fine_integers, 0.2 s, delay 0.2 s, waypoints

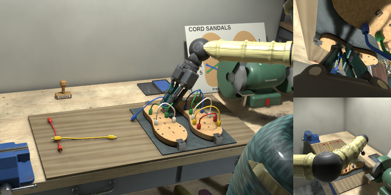R 807 -353 923, 3 53 -85, -100 4 -1, 13. Camera -191 627 1652, 67 -58 -46, -62 -78 8
80736,-35338,92326,-18652,19275,5241,1290

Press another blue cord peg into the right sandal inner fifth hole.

80739,-35196,92361,-18665,19273,5236,0
